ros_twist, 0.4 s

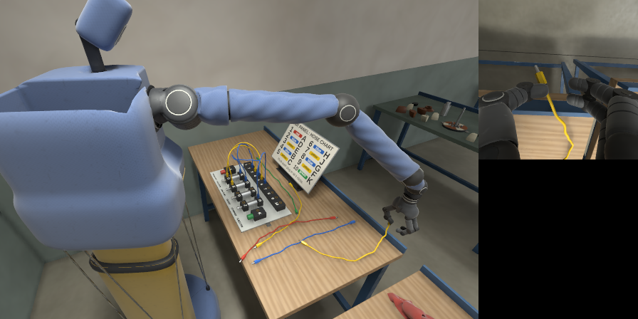R 26 -1192 891, -1 0 -100, -94 -35 1, 31, tips 0 -27 158, 15 26 160, -15 26 160. Base. Camera -723 -418 1847, 82 -2 -57, -4 -100 -2

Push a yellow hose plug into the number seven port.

twist: {linear: {x: -0.001, y: -0.002, z: 0.014}, angular: {x: 0.00, y: 0.00, z: 0.00}}
gripper: {position: 0.031}
thumb: {thumb_x: 0.000, thumb_y: 0.000, thumb_z: 0.000}
index: {index_x: 0.000, index_y: 0.000, index_z: 0.000}
middle: {middle_x: 0.000, middle_y: 0.000, middle_z: 0.000}
cmd_vel: {linear: {x: 0.000, y: 0.000}, angular: {z: 0.000}}
